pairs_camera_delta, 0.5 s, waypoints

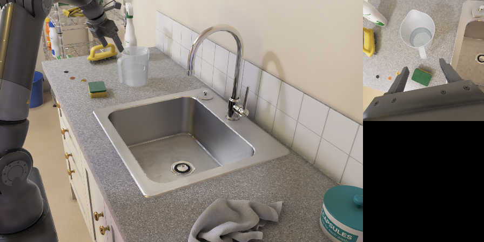R -270 -294 1392, 25 58 77, 80 33 -51, 80. Camera 830, 3 -86 -51

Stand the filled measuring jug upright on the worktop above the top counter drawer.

position x=-10 y=-25 z=-32 rotation rx=-0.2 ry=+0.0 rz=+0.1
